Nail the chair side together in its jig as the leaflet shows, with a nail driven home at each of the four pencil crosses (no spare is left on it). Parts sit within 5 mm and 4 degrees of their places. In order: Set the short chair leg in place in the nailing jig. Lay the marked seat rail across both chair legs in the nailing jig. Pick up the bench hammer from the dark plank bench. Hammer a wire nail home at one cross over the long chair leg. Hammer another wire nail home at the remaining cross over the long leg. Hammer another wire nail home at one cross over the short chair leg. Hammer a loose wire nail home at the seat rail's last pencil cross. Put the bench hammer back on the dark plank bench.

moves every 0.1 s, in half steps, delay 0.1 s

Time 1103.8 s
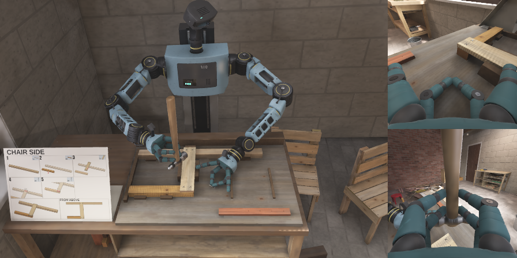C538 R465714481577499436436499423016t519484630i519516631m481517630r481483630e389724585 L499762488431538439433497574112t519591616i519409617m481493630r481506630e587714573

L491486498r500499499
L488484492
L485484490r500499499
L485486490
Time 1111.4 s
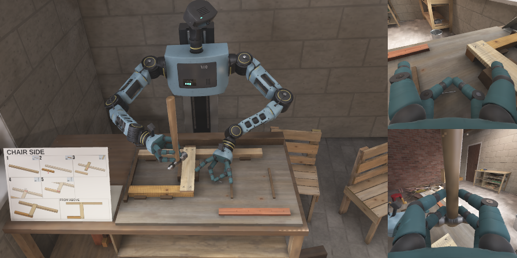C538 R465714481577499436436499423016t519484630i519516631m481517630r481483630e389724585 L501759491454544422413498550112t519574628i519420625m481494630r481507630e588725578

Ri501463477m501463476 Lt500471508i500516507
Ri501463477m501463476 Lt500470505i500516506
Ri501463477m501463476 Lt500470501i500516505
Ri501463477m501463476 Lt500471497i500517504
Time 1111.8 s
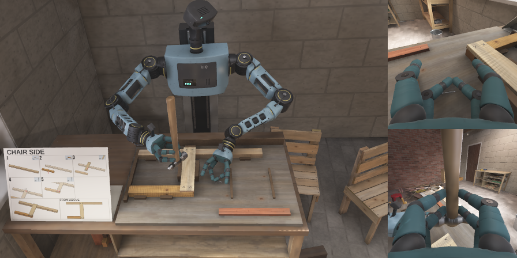C538 R465714481577499436436499423016t519484630i519516631m481517630r481483630e389724585 L501759491454544422413498550079t519536637i519440634m481494630r481507630e588725578

Rm501463476r501537477 Lt500475495i500517503
Lt500484495i500517502
Li500517501
Li500517500
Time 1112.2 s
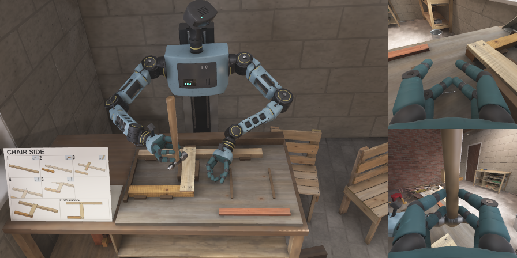C538 R465714481577499436436499423016t519484630i519516631m481517630r481483630e389724585 L501759491454544422413498550038t519512632i519457637m481494630r481507630e588725578

L502498501501500498500i500517499
L500498500508498497500i500517498e493480486
L500498500516496490500i500516498
L500498497526494485500i500513497
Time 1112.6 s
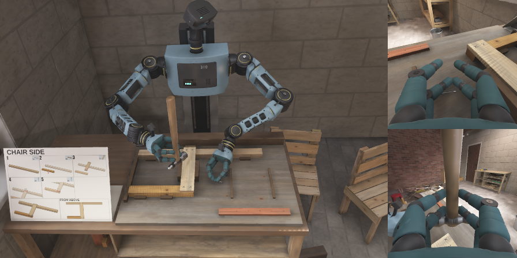C538 R465714481577499436436499423016t519484630i519516631m481517630r481483630e389724585 L501759490456548424413498549015t519510631i519479636m481494630r481507630e587722576

L501498496534494482500i500509497
L498496496539494478500i500506497
L501496496541494477500i500505497
L501498496541494477500
